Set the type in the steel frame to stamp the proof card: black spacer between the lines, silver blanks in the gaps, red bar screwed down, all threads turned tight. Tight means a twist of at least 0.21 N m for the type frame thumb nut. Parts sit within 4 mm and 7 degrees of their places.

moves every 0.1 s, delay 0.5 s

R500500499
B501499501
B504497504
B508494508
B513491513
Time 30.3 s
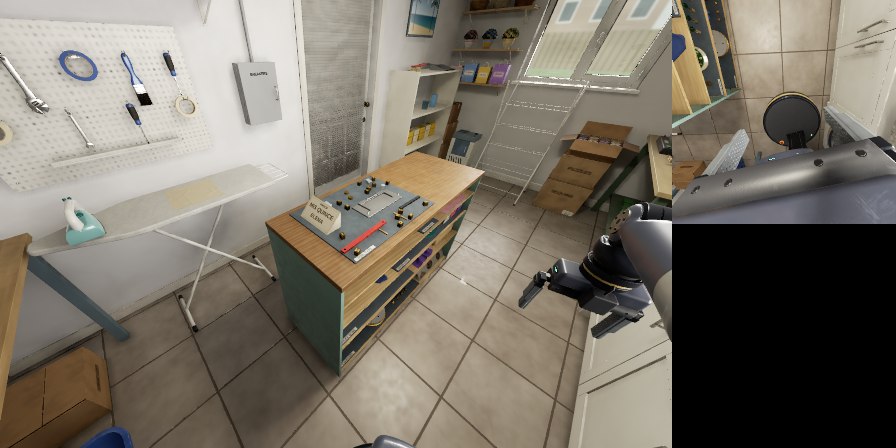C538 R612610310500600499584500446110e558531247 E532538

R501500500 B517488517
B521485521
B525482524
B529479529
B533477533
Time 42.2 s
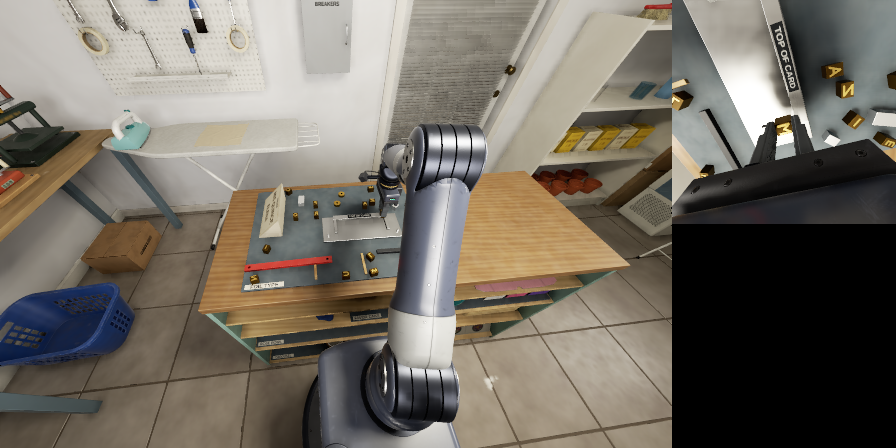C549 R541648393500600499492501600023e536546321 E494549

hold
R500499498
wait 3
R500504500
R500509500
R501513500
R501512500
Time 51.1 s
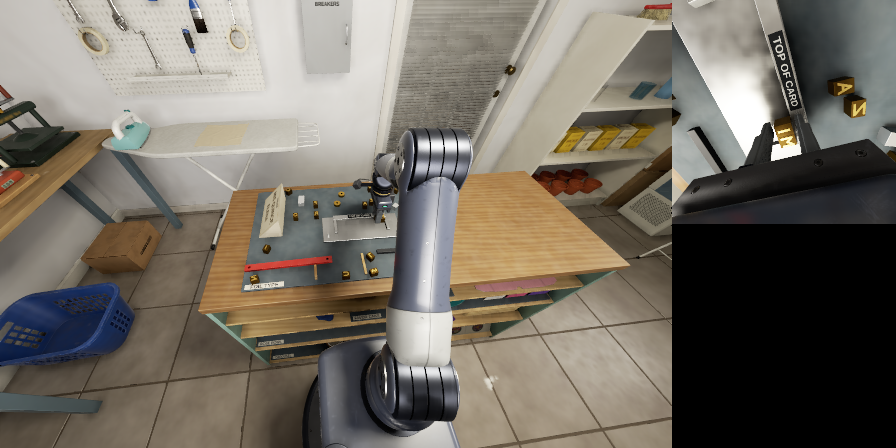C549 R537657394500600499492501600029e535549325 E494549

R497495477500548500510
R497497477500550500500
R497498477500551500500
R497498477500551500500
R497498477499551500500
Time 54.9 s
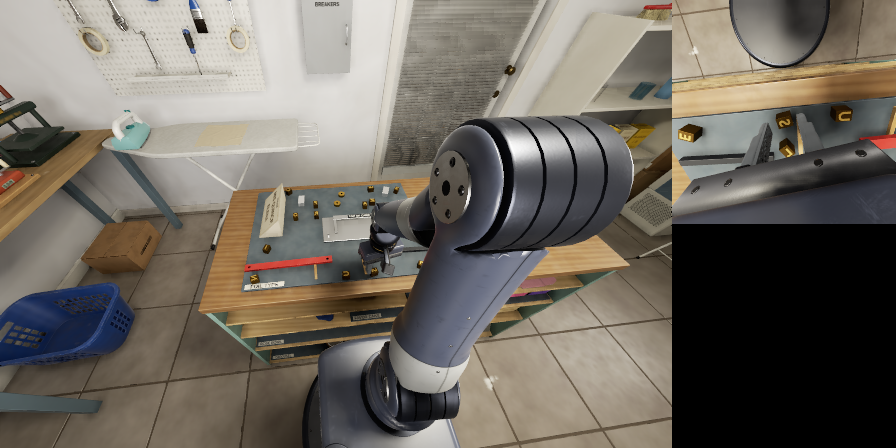C549 R529652337500600500404500472038e531527284 E494549

R500513501
R501511500
R501506500
R500502500
hold
R500500499500500500473
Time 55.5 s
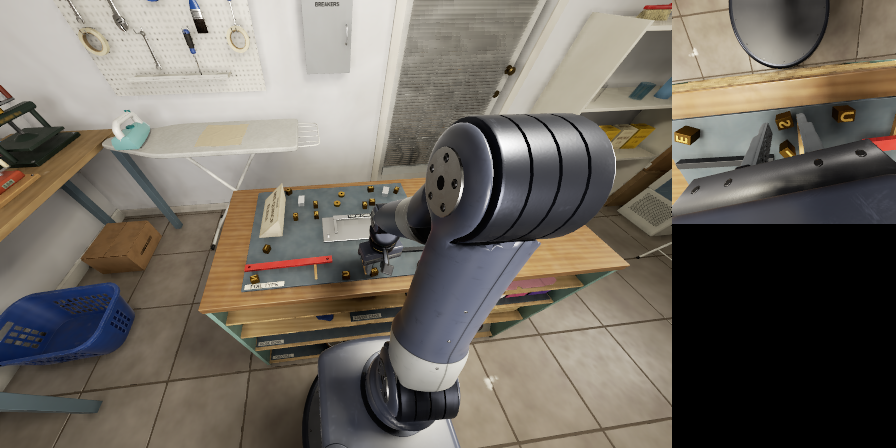C549 R528655337500600499404500472038e531528287 E494549

hold
hold
hold
hold
hold
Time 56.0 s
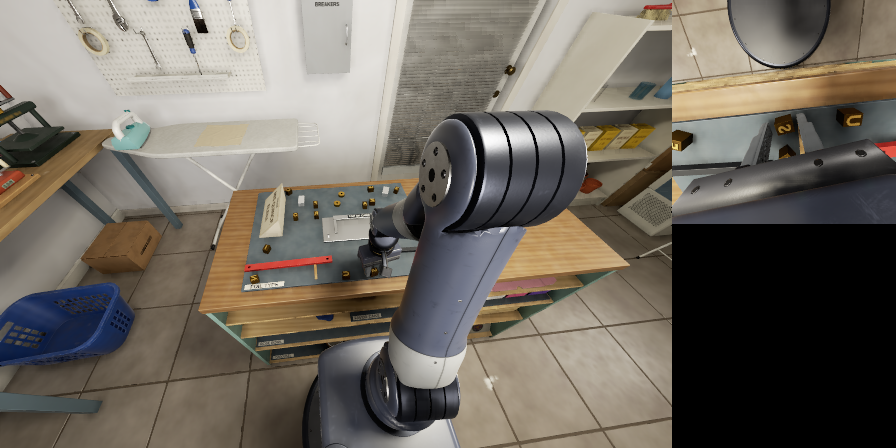C549 R528658337500600499404500472038e531529291 E494549

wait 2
R501492500
R501485501500497500500
R501483507500485500500
R501485513500470500500
R501489517500459501500
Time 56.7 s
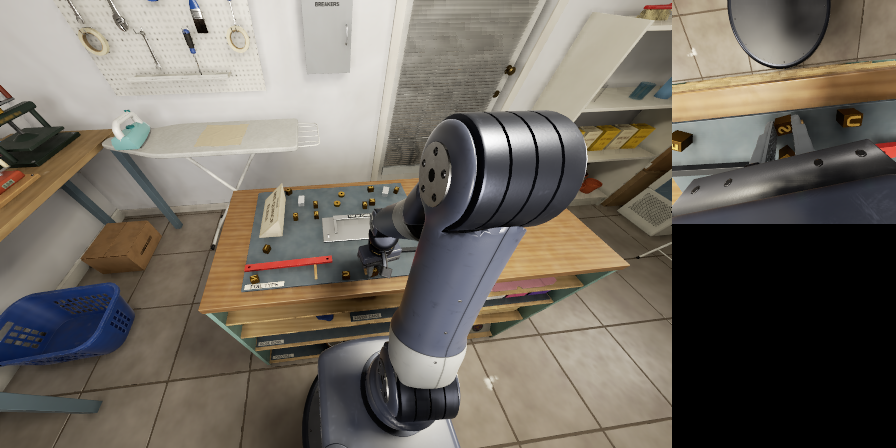C549 R528658337500600499404500472023e531529290 E494549

R502493520500452501500
R502496521500449500500
R501496522501449500500
R501496522501449501500
R502496521501449501500
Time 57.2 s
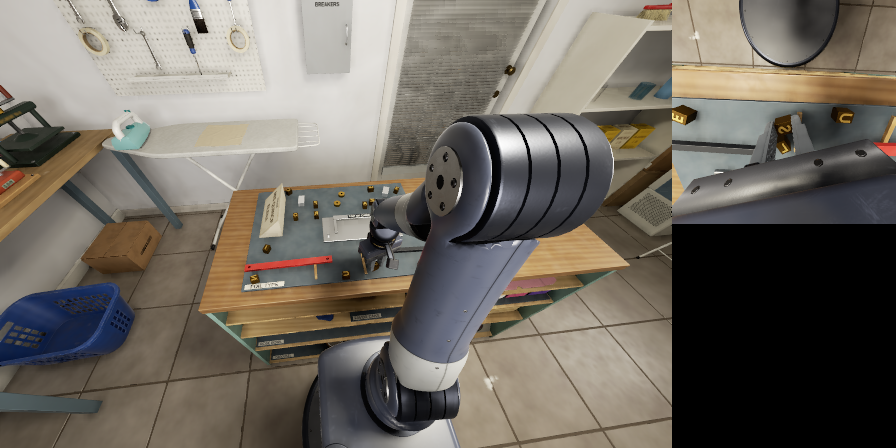C549 R529652340500600499413499451023e531528287 E494549

R502496521500449500500
R502496521500449500500
R501496521501449500500
R502496521501449500500
R502497521500449500500
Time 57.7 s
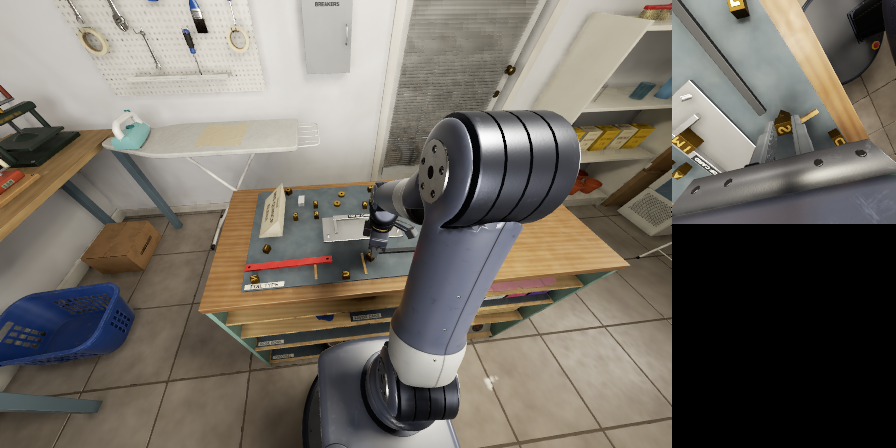C549 R529649352500600499486499401023e531530293 E494549

R502498520500450500500
R501498521501449500500
R501498520501450500500
R502498520500450500500
R502498520500450500500
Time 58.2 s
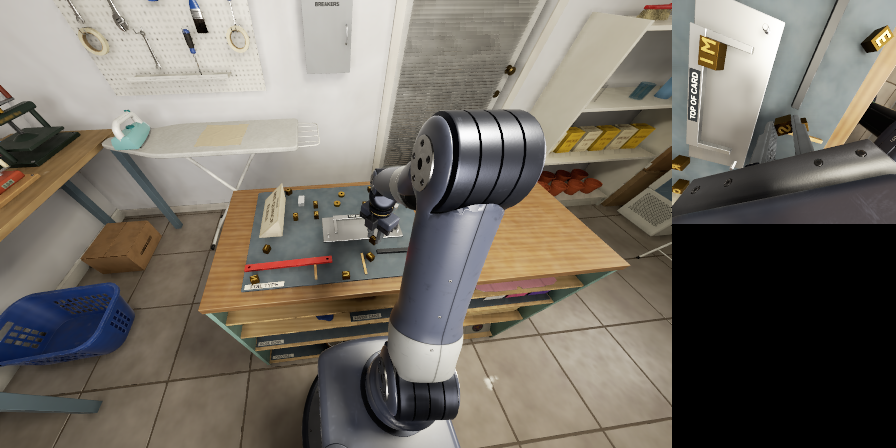C549 R530647363500600499573500432023e532532300 E494549

R502499521500449500500
R501499521500449500500
R501500520501450500500
R501501520501450500500
R502500519501453500500
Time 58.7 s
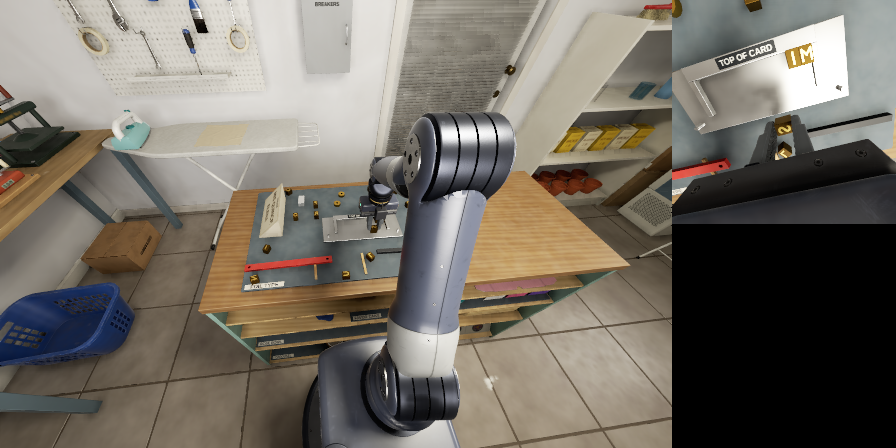C549 R531646375500600499598500520023e532536308 E494549

R502500517500458500500
R501501512500469500500
R500502508500480500500
R500503502500490500500
R501504500
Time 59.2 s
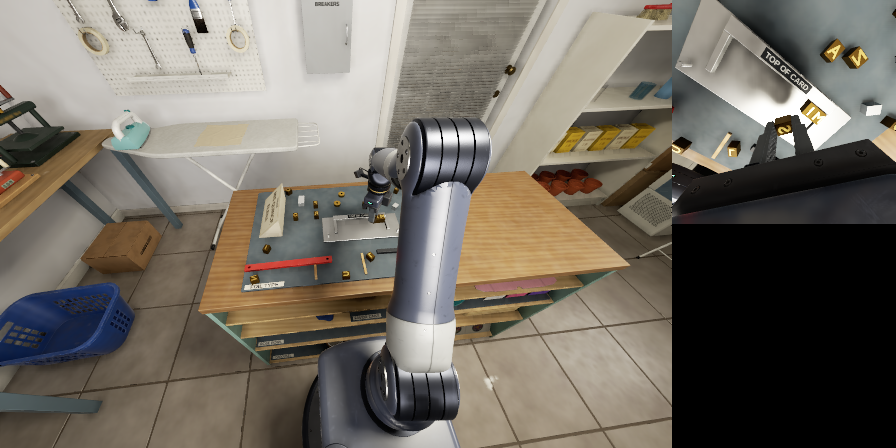C549 R532647386500600499542500591023e532541316 E494549

R501503499
hold
hold
hold
R500499499
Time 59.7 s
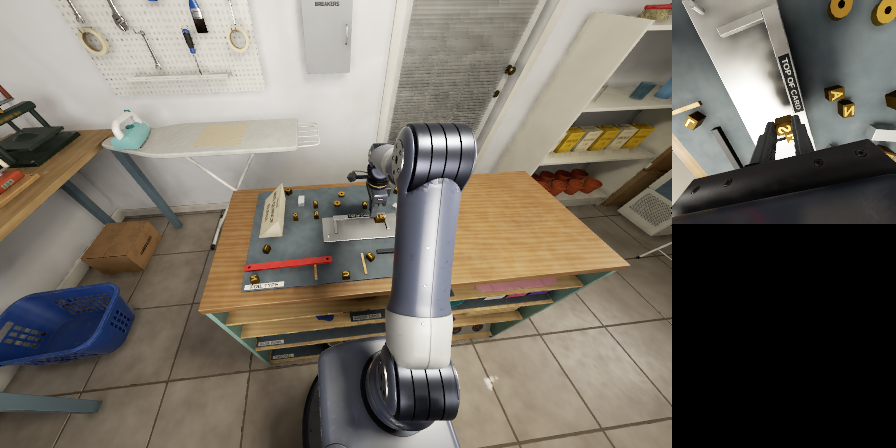C549 R532648392500600499492501600023e532545320 E494549

hold
R500499498
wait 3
R501504499
R501509500
R501512500
